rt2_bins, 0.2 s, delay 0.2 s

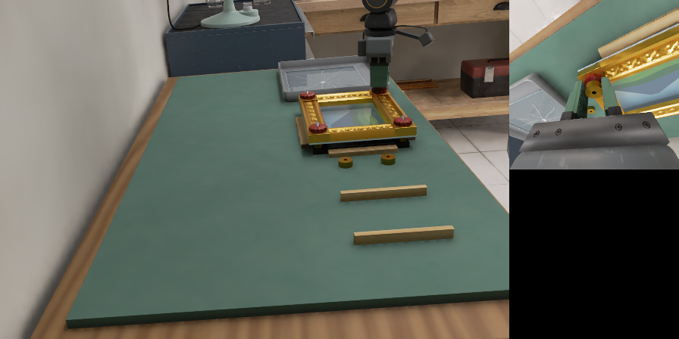R 467 -71 91, 0 0 -100, -2 100 0, 25. Base. Camera 359 1165 448, 30 -86 -42, -95 -29 -8

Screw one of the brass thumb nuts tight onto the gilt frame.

0 128 128 128 128 128 38 254 128 128 128
